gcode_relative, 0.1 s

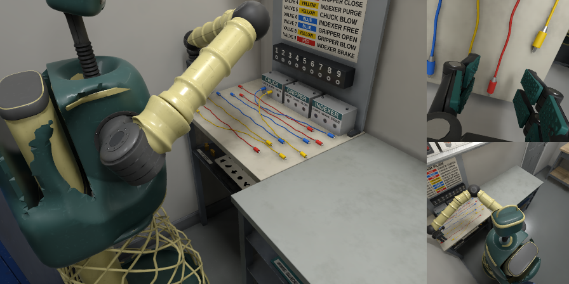R 529 377 950, 1 0 -100, -100 0 -1, 57. Base. Camera -24 -911 1585, 35 75 -56, 88 -47 -9

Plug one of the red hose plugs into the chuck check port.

G91 G1 X0.1 Y4.1 Z-8.2 A0.3 B0.3 C0.1 S24.1
